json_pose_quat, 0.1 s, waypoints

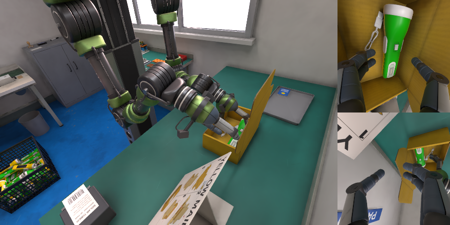R 625 -163 258, 45 46 -77, -88 35 -31, 40, tips 0 -29 145, 12 28 146, -12 28 146. L 581 54 75, 49 2 -87, 87 6 49, 79, tips 0 49 146, 12 -48 147, -12 -48 147. Base. Camera 745 -477 602, -57 52 -63, 74 66 -12
{"right": {"position": [0.625, -0.163, 0.258], "rotation": [0.338, -0.568, 0.749, 0.049], "gripper": 0.040, "thumb": [0.000, -0.029, 0.145], "index": [0.012, 0.028, 0.146], "middle": [-0.012, 0.028, 0.146]}, "left": {"position": [0.581, 0.054, 0.075], "rotation": [0.179, 0.663, 0.705, 0.180], "gripper": 0.079, "thumb": [0.000, 0.049, 0.146], "index": [0.012, -0.048, 0.147], "middle": [-0.012, -0.048, 0.147]}, "base": [0.000, 0.000, 0.000]}

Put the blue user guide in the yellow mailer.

{"right": {"position": [0.625, -0.162, 0.258], "rotation": [0.340, -0.565, 0.750, 0.050], "thumb": [0.000, -0.028, 0.145], "middle": [-0.012, 0.029, 0.146]}, "left": {"position": [0.574, 0.075, 0.114], "rotation": [0.187, 0.620, 0.741, 0.175], "gripper": 0.082, "thumb": [0.000, 0.050, 0.146], "index": [0.012, -0.049, 0.147], "middle": [-0.012, -0.050, 0.147]}}
